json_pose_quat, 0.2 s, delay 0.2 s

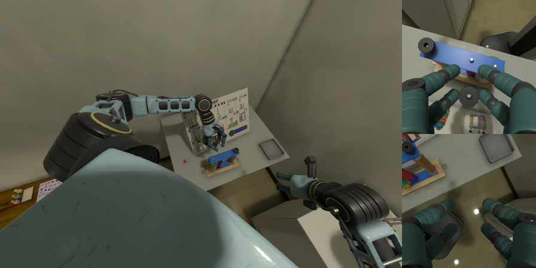R 394 -123 283, 34 24 -91, 57 -82 0, 32, tips 19 -24 131, 19 24 131, -19 24 131, -19 -24 131. L 384 173 209, -13 -53 -84, -97 24 -1, 21, tips 19 19 131, 19 -19 131, -19 -20 131, -19 20 131. Base. Head 39 58. Camera 106 45 787, 41 34 -85, 63 -77 0
{"right": {"position": [0.394, -0.123, 0.283], "rotation": [0.066, -0.931, -0.293, -0.206], "gripper": 0.032, "thumb": [0.019, -0.024, 0.131], "index": [0.019, 0.024, 0.131], "middle": [-0.019, 0.024, 0.131], "ring": [-0.019, -0.024, 0.131]}, "left": {"position": [0.384, 0.173, 0.209], "rotation": [0.221, 0.588, -0.757, 0.178], "gripper": 0.021, "thumb": [0.019, 0.019, 0.131], "index": [0.019, -0.019, 0.131], "middle": [-0.019, -0.020, 0.131], "ring": [-0.019, 0.020, 0.131]}, "base": [0.000, 0.000, 0.000], "head": [0.688, 1.012]}

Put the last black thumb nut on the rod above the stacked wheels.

{"right": {"gripper": 0.033}, "left": {"position": [0.330, 0.114, 0.215], "rotation": [0.215, 0.643, -0.708, 0.197], "gripper": 0.022, "index": [0.019, -0.018, 0.132], "middle": [-0.019, -0.012, 0.129], "ring": [-0.019, 0.011, 0.129]}, "base": [0.000, 0.000, 0.001], "head": [0.685, 1.012]}
